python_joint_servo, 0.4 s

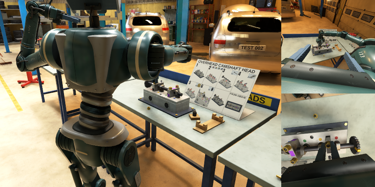R joints 84 10 -89 62 -95 87 -109, 555 -42 152, -1 0 -100, 32 95 0, 16. L joints 17 66 61 132 -47 88 7, 239 270 531, 55 -77 -31, -81 -58 0, 110. Torso joints 487. Base. Camera -661 -530 554, 84 41 -35, 43 -90 -1
right.servo_j([1.460, 0.182, -1.553, 1.087, -1.662, 1.525, -1.904])
right.gripper.move(0.016)
left.servo_j([0.289, 1.160, 1.066, 2.309, -0.829, 1.530, 0.129])
left.gripper.move(0.110)
torso.move(0.487)
base.move(0.000, 0.000, 0.000)

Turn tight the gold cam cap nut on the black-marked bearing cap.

right.servo_j([1.450, 0.179, -1.535, 1.084, -1.679, 1.536, -1.002])
right.gripper.move(0.009)
